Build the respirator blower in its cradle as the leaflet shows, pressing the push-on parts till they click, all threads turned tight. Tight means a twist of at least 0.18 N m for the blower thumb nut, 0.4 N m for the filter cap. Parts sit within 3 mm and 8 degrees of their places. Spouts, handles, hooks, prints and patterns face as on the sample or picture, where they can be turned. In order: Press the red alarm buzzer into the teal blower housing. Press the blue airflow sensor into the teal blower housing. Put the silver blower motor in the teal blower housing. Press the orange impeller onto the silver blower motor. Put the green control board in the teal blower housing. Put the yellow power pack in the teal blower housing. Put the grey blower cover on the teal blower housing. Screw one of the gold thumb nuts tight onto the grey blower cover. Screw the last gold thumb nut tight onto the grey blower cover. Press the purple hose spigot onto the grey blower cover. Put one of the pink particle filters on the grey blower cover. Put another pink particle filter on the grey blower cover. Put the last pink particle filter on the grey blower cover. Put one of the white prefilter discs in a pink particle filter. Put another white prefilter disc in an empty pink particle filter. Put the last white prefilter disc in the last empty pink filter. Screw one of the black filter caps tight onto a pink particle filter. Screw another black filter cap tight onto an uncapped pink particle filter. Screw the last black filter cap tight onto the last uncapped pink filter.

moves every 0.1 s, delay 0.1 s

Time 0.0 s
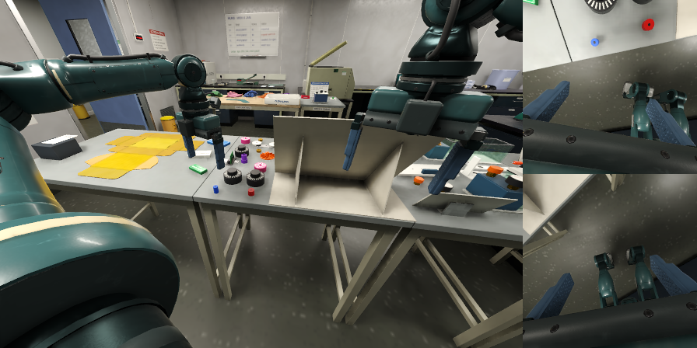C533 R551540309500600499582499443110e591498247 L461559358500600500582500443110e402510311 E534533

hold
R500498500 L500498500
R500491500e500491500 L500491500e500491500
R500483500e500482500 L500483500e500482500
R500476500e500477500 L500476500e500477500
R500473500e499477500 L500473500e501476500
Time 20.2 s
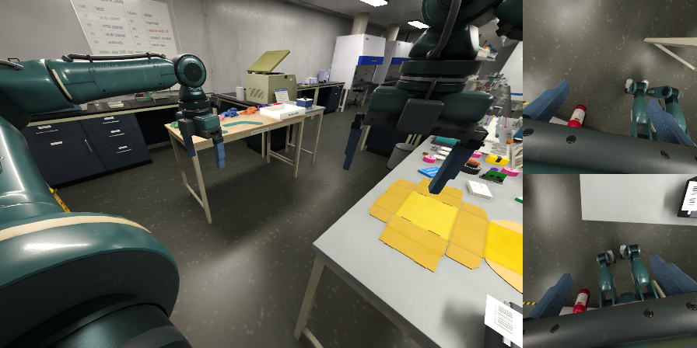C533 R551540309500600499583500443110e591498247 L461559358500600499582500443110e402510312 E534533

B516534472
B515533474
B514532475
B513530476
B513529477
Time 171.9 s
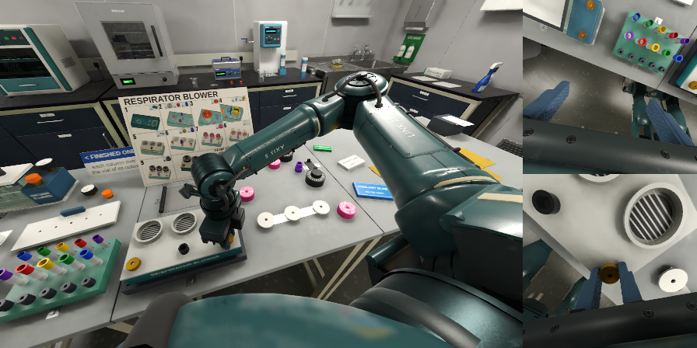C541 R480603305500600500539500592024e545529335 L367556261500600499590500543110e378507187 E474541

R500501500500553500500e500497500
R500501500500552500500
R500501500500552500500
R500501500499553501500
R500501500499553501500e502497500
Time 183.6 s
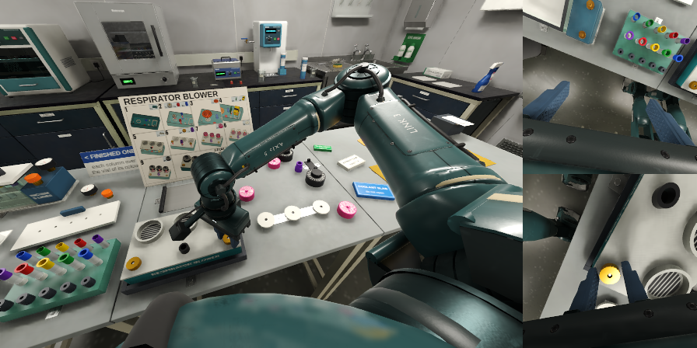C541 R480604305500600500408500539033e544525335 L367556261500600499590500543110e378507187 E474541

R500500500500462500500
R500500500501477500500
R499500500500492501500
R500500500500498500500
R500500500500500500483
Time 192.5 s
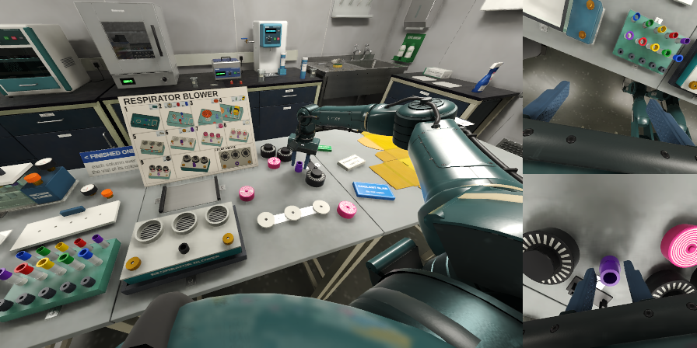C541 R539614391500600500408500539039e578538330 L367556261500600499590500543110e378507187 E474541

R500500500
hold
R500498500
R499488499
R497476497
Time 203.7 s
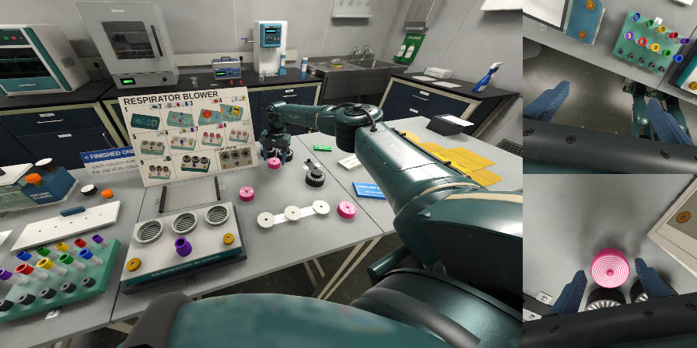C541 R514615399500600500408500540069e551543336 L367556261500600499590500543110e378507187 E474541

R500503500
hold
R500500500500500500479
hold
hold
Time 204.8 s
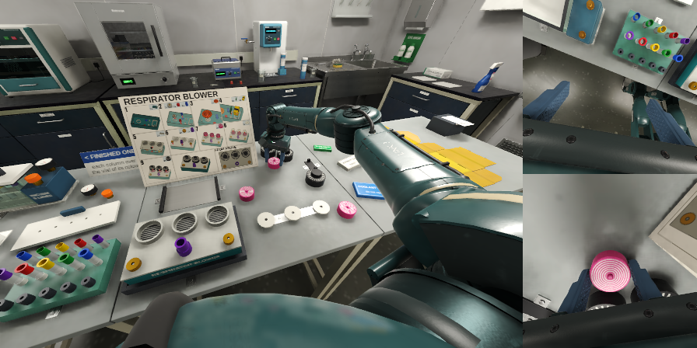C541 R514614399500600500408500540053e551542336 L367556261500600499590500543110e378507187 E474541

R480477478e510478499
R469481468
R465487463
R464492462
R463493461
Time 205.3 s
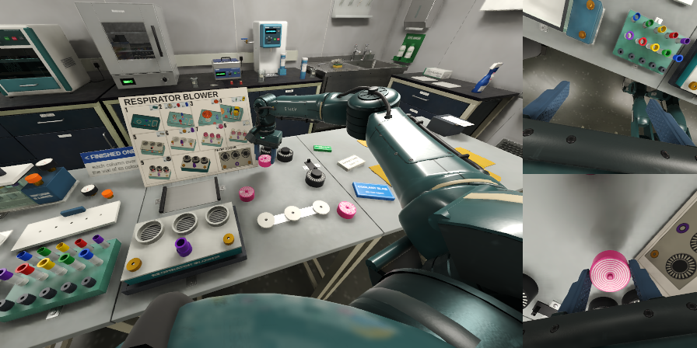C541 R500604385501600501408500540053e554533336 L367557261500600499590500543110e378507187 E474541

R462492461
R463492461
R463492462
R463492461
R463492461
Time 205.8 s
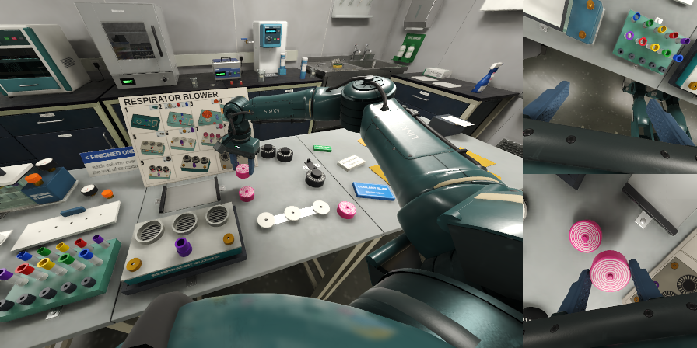C541 R480600364501600500408500540053e546529335 L367557261500600499590500543110e378507187 E474541

R463492462
R463492461
R463492461e471490493
R463492461
R463493462499500501500
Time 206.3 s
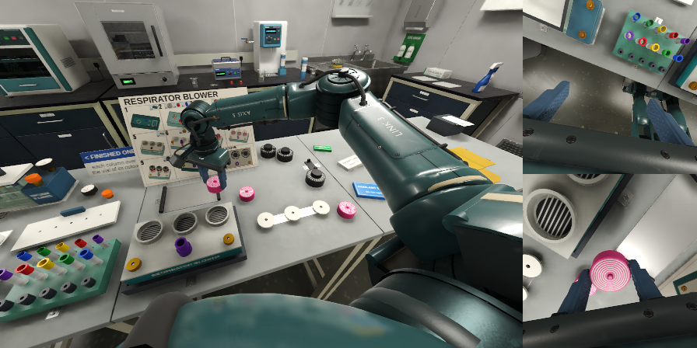C541 R462596345501600501408500540053e534526333 L367556261500600499590500543110e378507187 E474541

R463493462
R463492461
R463492461
R464492462
R466495463
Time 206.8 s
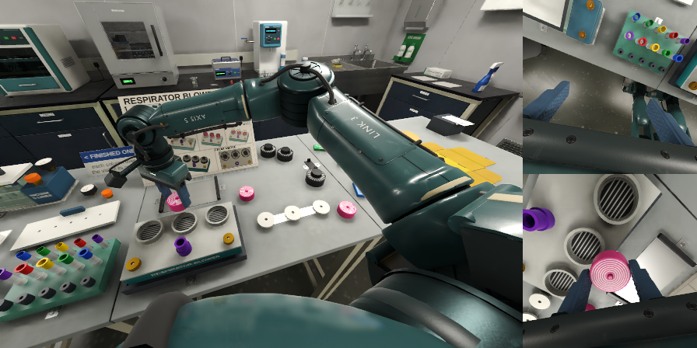C541 R440591322500600500408500540053e512523325 L367556261500600499590500543110e378507187 E474541

R468499466
R476504476
R489510489
R498512498
R500508500
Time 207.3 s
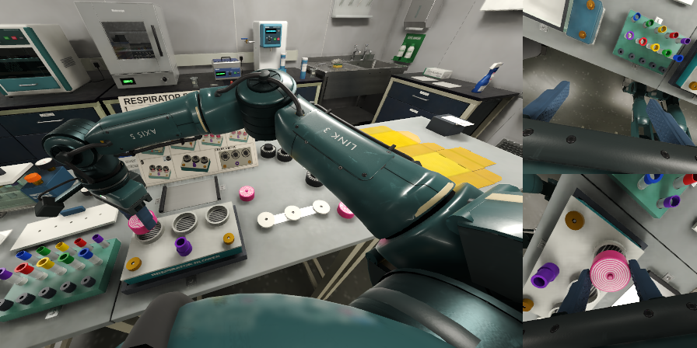C541 R428592310500600500408500540053e502525319 L367556261500600499590500543110e378507187 E474541

R500504500
hold
hold
hold
R501503500
R501506500
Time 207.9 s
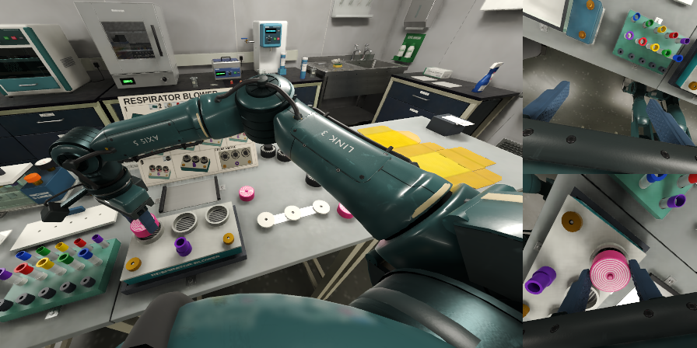C541 R428595310500600500408500540053e502526319 L367556261500600499590500543110e378507187 E474541

R501506500
R500505500
R500506501
R500508500
R500508500
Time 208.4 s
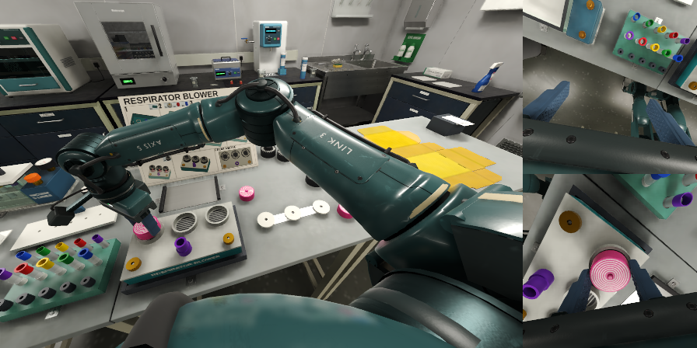C541 R428598310500600500408500540053e501528319 L367556261500600499590500543110e378507187 E474541

R500508500
hold
hold
hold
R500500500
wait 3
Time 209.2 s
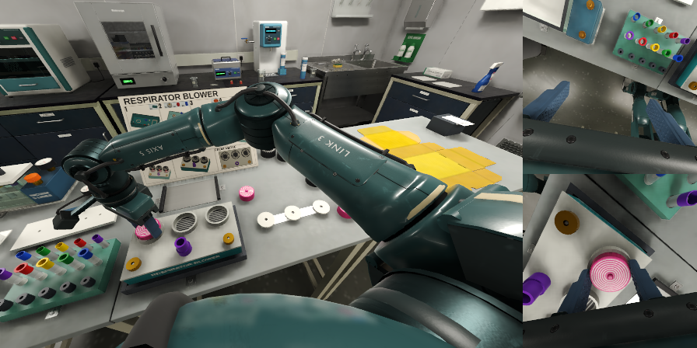C541 R428600310500600500408500540053e501529319 L367556261500600499590500543110e378507187 E474541

R500500500500500500510
R500500500500500500508
hold
hold
R501497500
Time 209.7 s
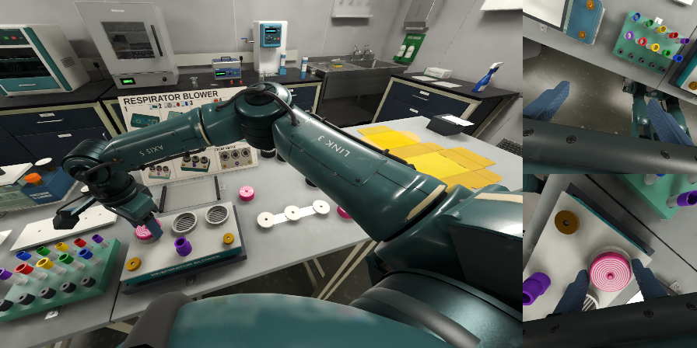C541 R428600310500600500408500540061e501529319 L367556261500600499590500543110e378507187 E474541

R503488501
R513482503
R531486507
R546493510500500500507
R552497511
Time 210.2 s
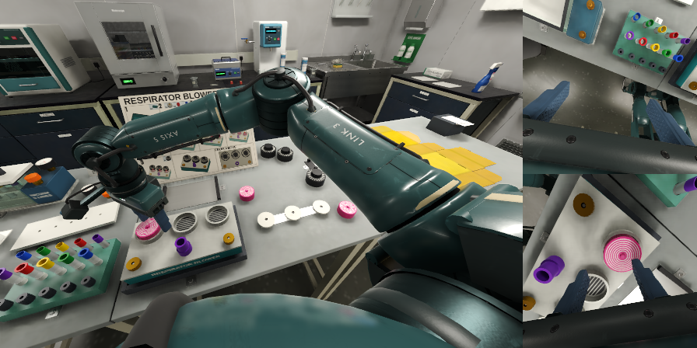C541 R440594313500600500408500540066e513523325 L367556261500600499590500543110e378507187 E474541

R553499510
R553500510
R554501511
R554501512
R553500511500500499500
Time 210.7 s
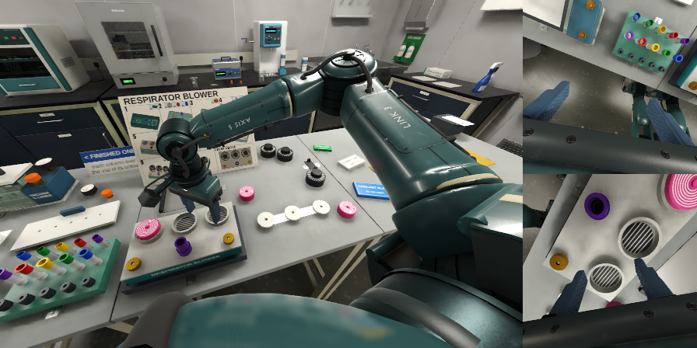C541 R469594318499600500408499540068e540520333 L367556261500600499590500543110e378507187 E474541

R553500511
R553501511
R553501511e555500493
R553500510e555500488
R553499510
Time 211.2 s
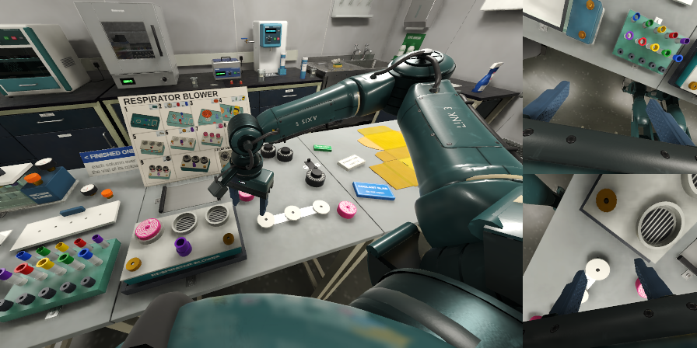C541 R498594324499600500408499540068e570520330 L367556261500600500590500543110e378507187 E474541

R553500511
R554501512
R553500511
R553500511
R553500510
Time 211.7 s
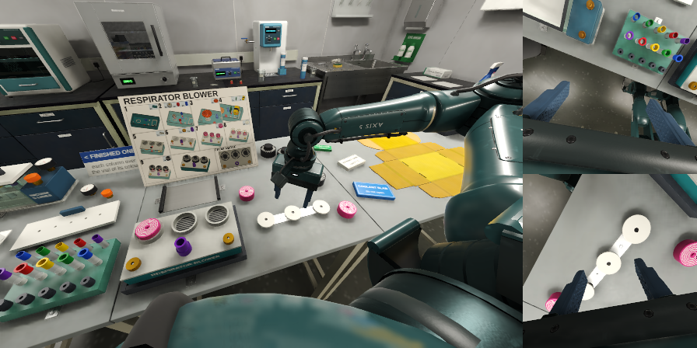C541 R523594329499600500408499539068e594526320 L367556261500600499590500543110e378507187 E474541

R553500511
R554500511
R553500511
R552502511
R552507511
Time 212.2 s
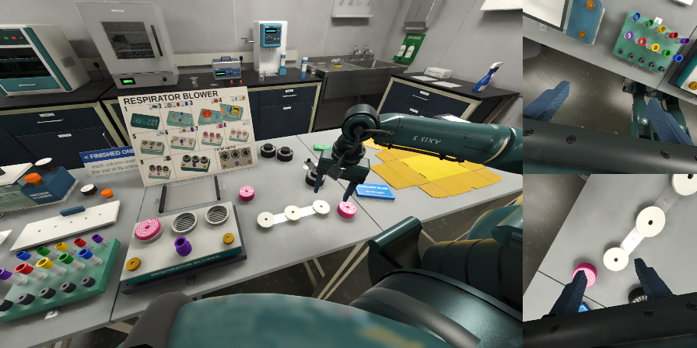C541 R555594335499600500408499539068e618541294 L367556261500600500590500543110e378507187 E474541

R546516510e513520468
R534528507
R519531504
R509525502
R503514501
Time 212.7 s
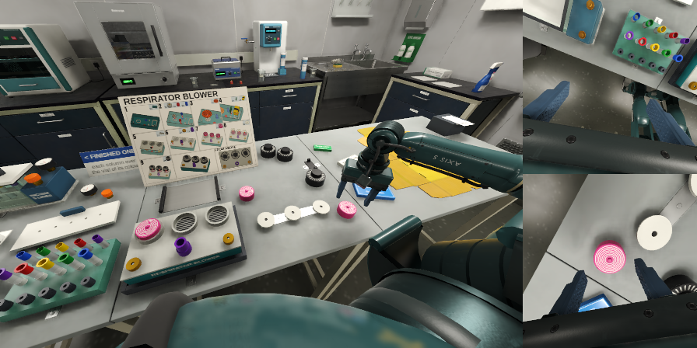C541 R570606338500600500408500539068e622547283 L367556261500600499590500543110e378507187 E474541

hold
R500501500
hold
hold
R497509498
R495517496
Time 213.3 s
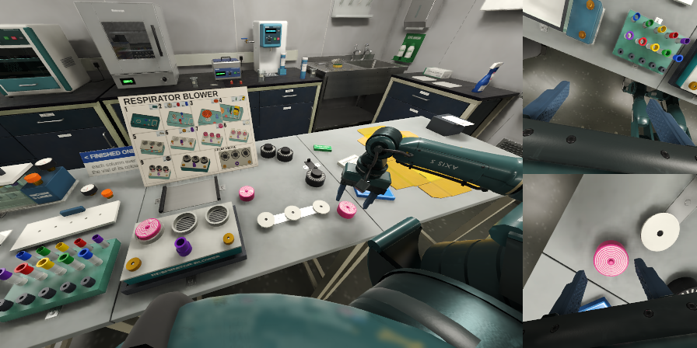C541 R570608338500600500408500540068e622547283 L367556261500600499590500543110e378507187 E474541

R496518497
R499513499
R500507500
hold
R500500500
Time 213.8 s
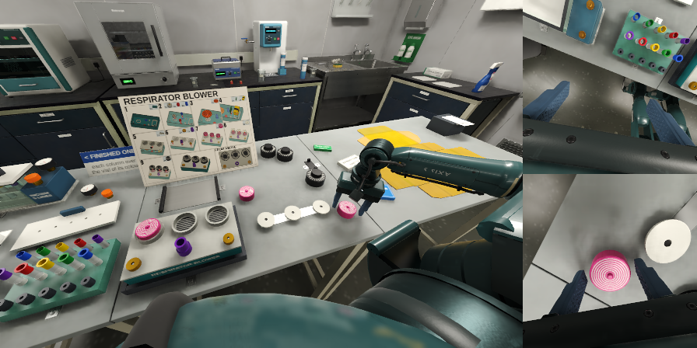C541 R569615337500600500408500540068e621546285 L367556261500600499590500543110e378507187 E474541

R500500500500500500480
hold
hold
hold
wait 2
R500498500500500500494
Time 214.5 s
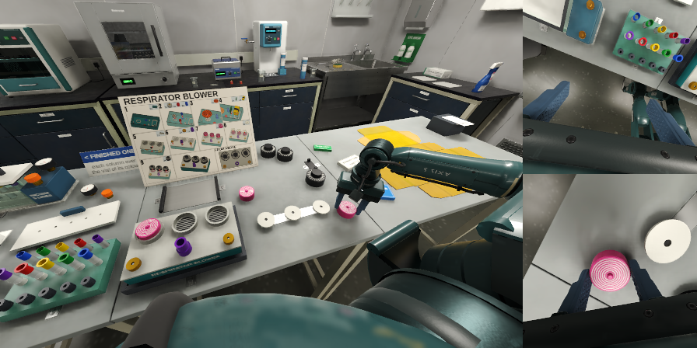C541 R569615337500600500408500540053e621546285 L367556261500600499590500543110e378507187 E474541

R500488500
R497477499
R484470497
R469469495
R457478493
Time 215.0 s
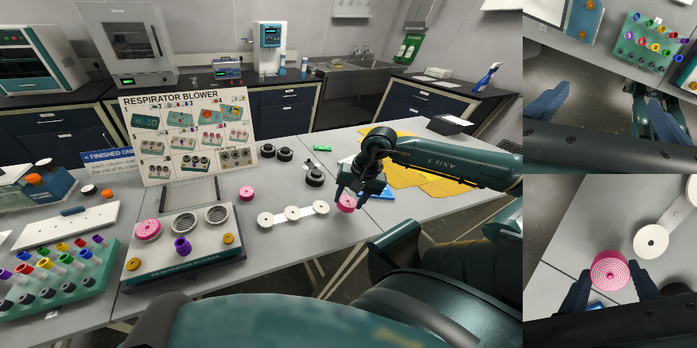C541 R562604336500600500408500540053e620544288 L367556261500600499590500543110e378507187 E474541

R450488492
R447493491
R447494490
R446494491
R446494491e459478541
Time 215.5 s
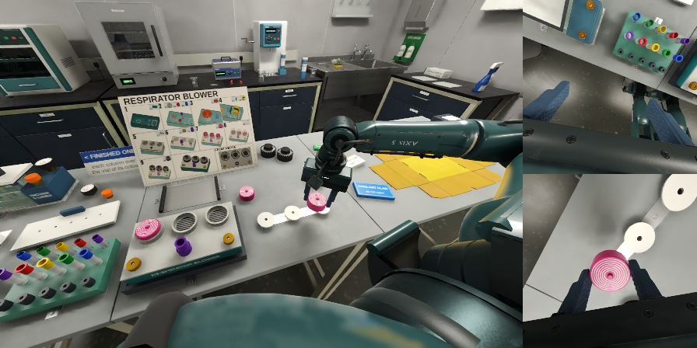C541 R535599331501600500408500540053e606533310 L367556261500600499590500543110e378507187 E474541

R446493491e454478538
R447493491e452481533
R447493490e448485529
R447493490e448486524
R447493491e446489520
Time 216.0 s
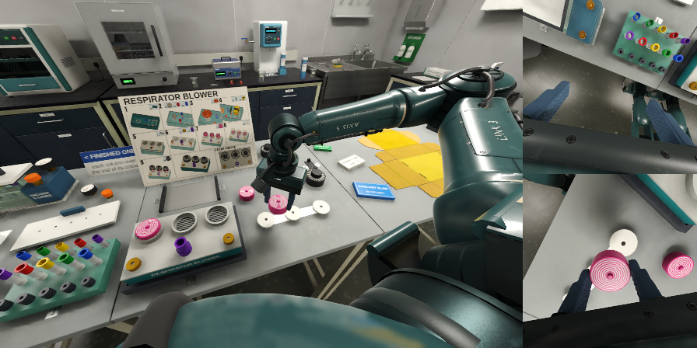C541 R506595326500600500408500540053e579523328 L367556261500600499590500543110e378507187 E474541

R448494491e446491515
R448494491e446491510
R447493491500499501500
R447493490
R447494490
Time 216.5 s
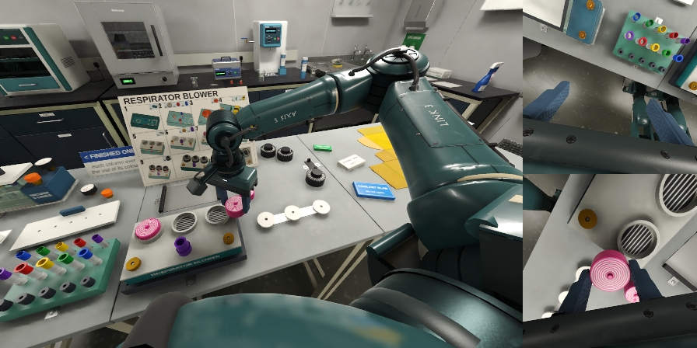C541 R477592321500600500408500539053e549519333 L367556261500600499590500543110e378507187 E474541

R447494491
R448494491
R452497492
R459502493
R475508496
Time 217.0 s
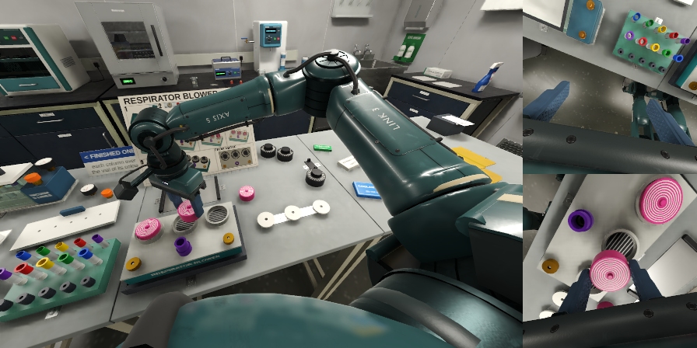C541 R451590317501600500408501539053e523521329 L367556261500600499590500543110e378507187 E474541

R491512499
R500511501
R501506500
R501502500
hold
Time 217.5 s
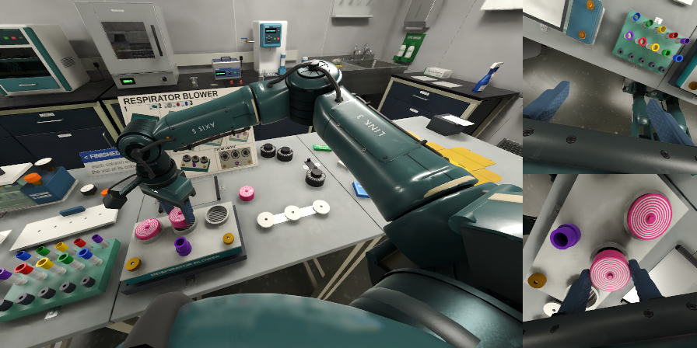C541 R449594316500600500408500539053e521523329 L367556261500600499590500543110e378507187 E474541

hold
hold
R500503500
R500506500
R500506500
R500505500
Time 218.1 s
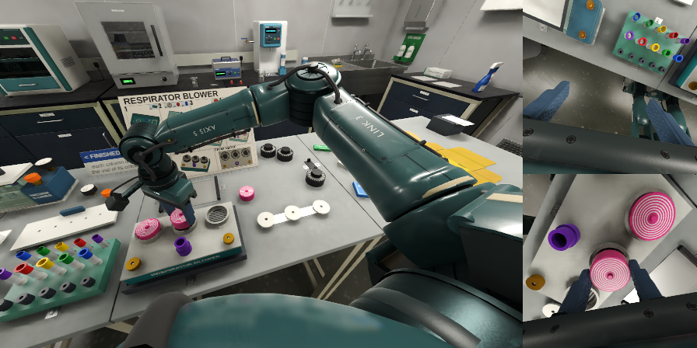C541 R449596316500600500408500539053e521524329 L367556261500600499590500543110e378507187 E474541

R500507500
R500508500
R500508500
R500507501
R500505500
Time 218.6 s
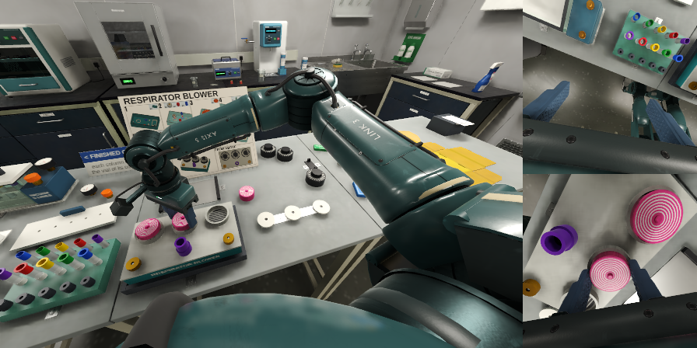C541 R449600316500600500408500539053e520526329 L367556261500600499590500543110e378507187 E474541

hold
hold
R500500500
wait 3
R500500500500500500510
R500500500500500500509
hold
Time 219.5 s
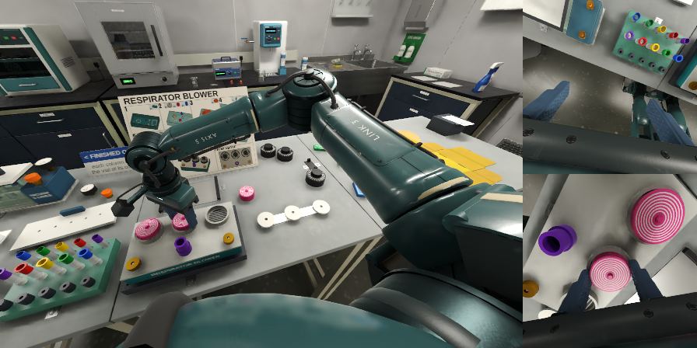C541 R449600316500600500408500539062e520526329 L367556261500600499590500543110e378507187 E474541

hold
R501496501
R503487503
R511482510
R525487524
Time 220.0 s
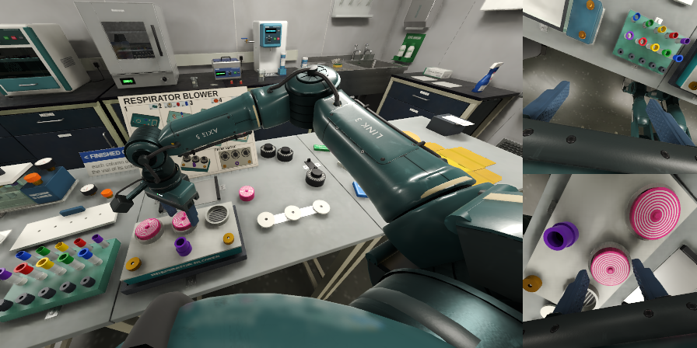C541 R451596318500600500408500539062e523524330 L367556261500600499590500543110e378507187 E474541

R536494535500500500507
R540498539
R540499539
R540500540
R540502540500501499500
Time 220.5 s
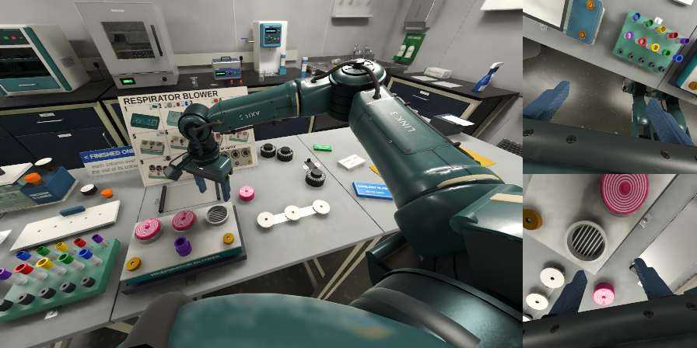C541 R471594338500600500408500539069e545524334 L367556261500600500590500543110e378507187 E474541

R540506539
R535514534
R526527526
R516533516
R508526507e502509501
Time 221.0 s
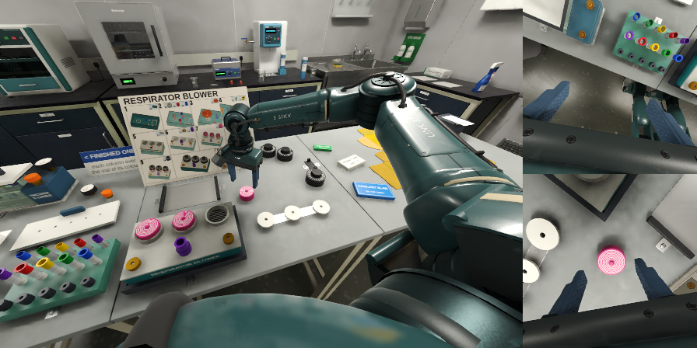C541 R487604354500600500408501540069e558530335 L367556261500600499590500543110e378507187 E474541

R502514502
R499506500
hold
R500500500
hold
R499503500
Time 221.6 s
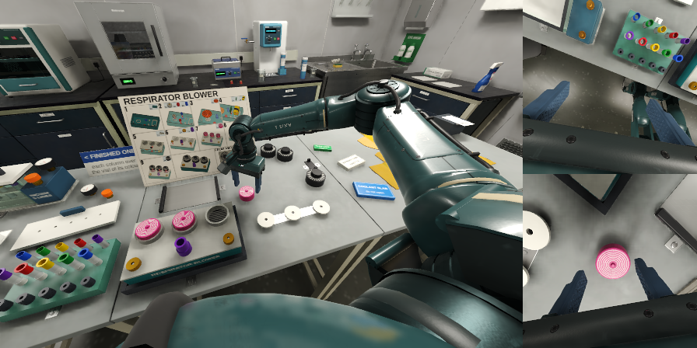C541 R488608354500600500408500540069e557532335 L367556261500600499590500543110e378507187 E474541

R497511501
R497518502
R498517501
R499512500
R500506500
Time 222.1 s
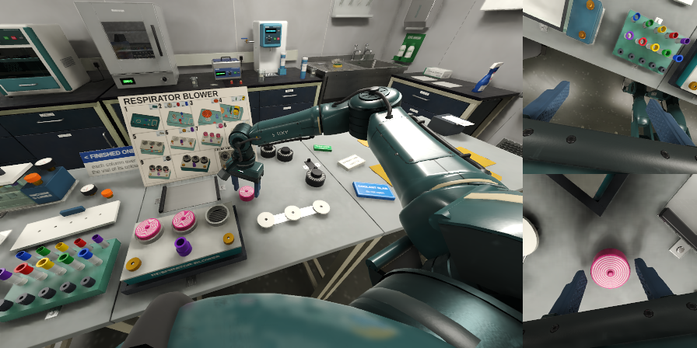C541 R487615355501600500408501540069e555535336 L367556261500600499590500543110e378507187 E474541

R500502500
hold
R500500500500500500479
hold
hold
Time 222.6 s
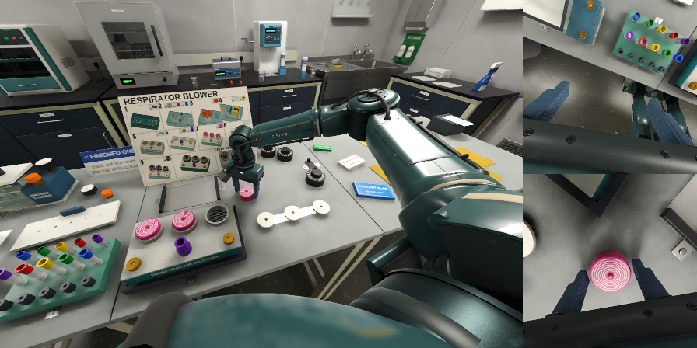C541 R487616355500600500408500540054e555535336 L367556261500600499590500543110e378507187 E474541

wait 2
R500500500500500500493
R500495500500500500504
R500484500
R498472497
R494461489
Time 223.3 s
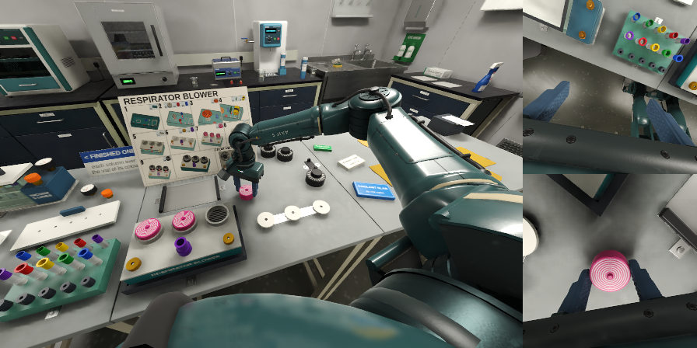C541 R487613355500600500408500540053e556534335 L367556261500600499590500543110e378507187 E474541

R488458479
R482466466
R477477458e485483498
R475483454e480485498
R476486455e477486497
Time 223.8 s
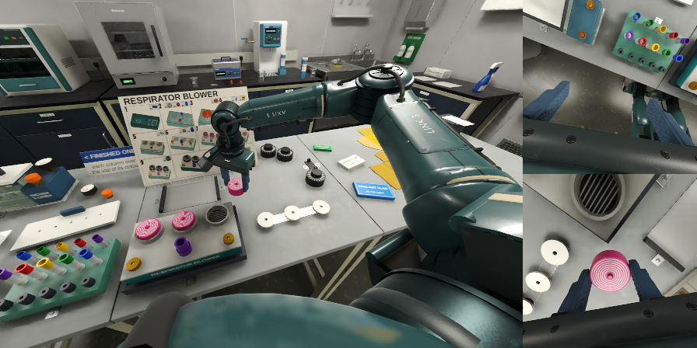C541 R478594339500600500408500540053e550523334 L367556261500600499590500543110e378507187 E474541

R478490458499499501500
R482496466
R490506481
R497511494
R500510500
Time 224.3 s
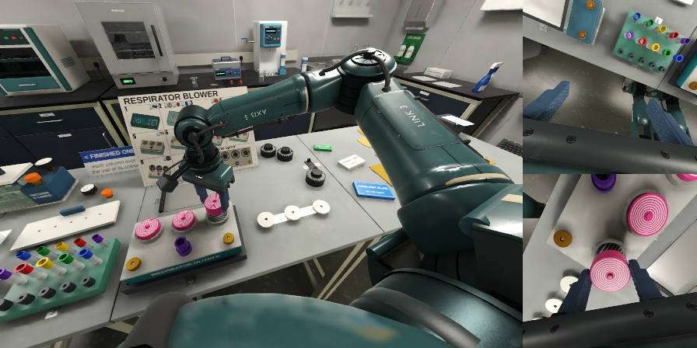C541 R470592322500600500408500539053e542521334 L367556261500600499590500543110e378507187 E474541

R500506501
hold
hold
hold
R500502500
R500505500501500499500
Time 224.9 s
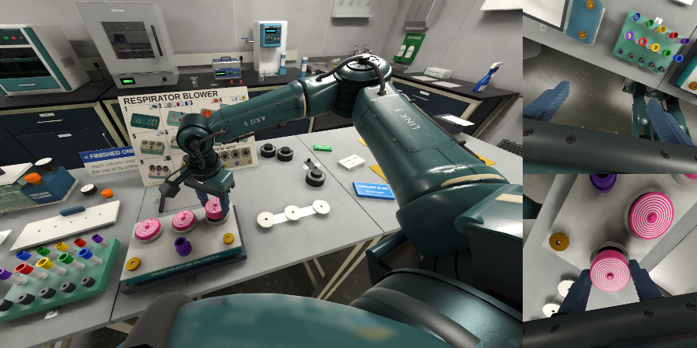C541 R470594322500600500408500539053e542522334 L367556261500600499590500543110e378507187 E474541

R500506499
R499506500
R500507500
R500508500
R500508500
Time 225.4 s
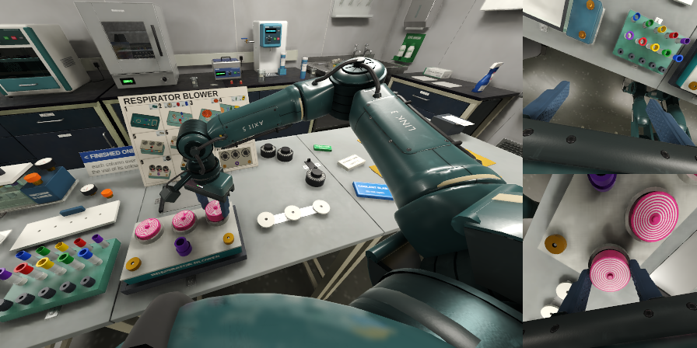C541 R469598322501600501408500539053e541524334 L367556261500600499590500543110e378507187 E474541

R500507500
R500505500
R500502500
hold
hold
R500501500500500500510
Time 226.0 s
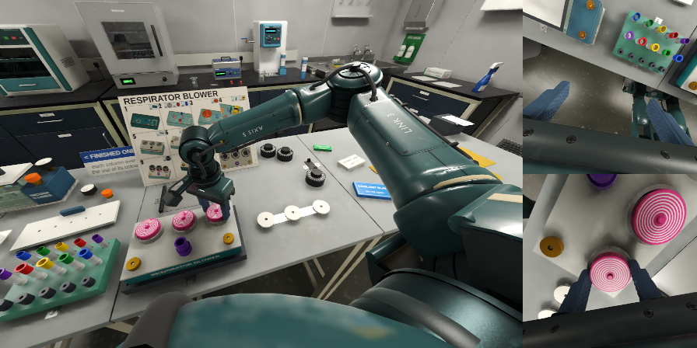C541 R469600322501600500408501539053e540525334 L367556261500600499590500543110e378507187 E474541

R500501500500500501508
hold
R501501500500500500500
R501495500500499500500
R503483500500496500500
